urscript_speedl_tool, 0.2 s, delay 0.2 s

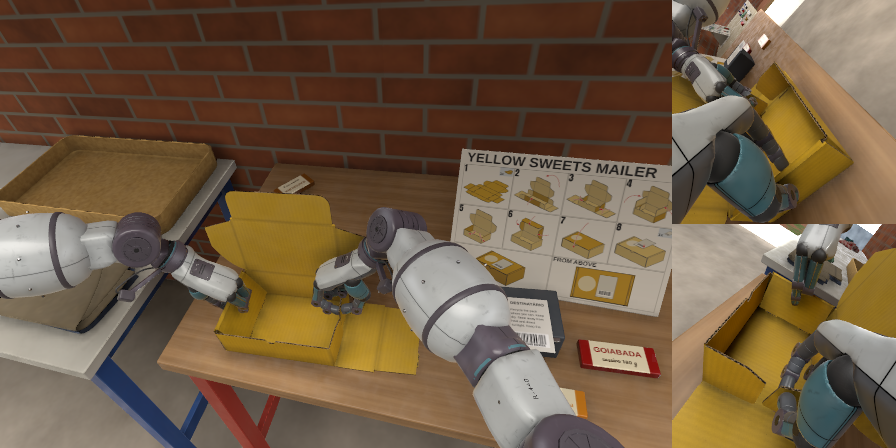R -85 790 546, -2 100 -8, -96 0 27, 0, tips 26 49 132, 30 67 136, 9 57 77. L -322 767 564, 4 98 21, -97 -1 24, 8, tips 22 -38 152, 23 -78 154, 9 -54 88. Base. Camera 835, -9 69 71, 99 12 0

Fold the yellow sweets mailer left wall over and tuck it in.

speedl(in_tool([0.000, 0.000, 0.000, 0.00, 0.00, 0.00]), a=5) # right
rq_move(255) # right
set_thumb([0.000, 0.000, 0.000]) # right
set_index([0.000, 0.000, 0.000]) # right
set_middle([0.000, 0.000, 0.000]) # right
speedl(in_tool([0.000, 0.000, 0.000, 0.00, 0.00, 0.00]), a=5) # left
rq_move(255) # left
set_thumb([-0.001, -0.018, -0.003]) # left
set_index([-0.001, 0.008, -0.001]) # left
set_middle([0.000, 0.000, 0.000]) # left
set_base([0.000, 0.000, 0.00])
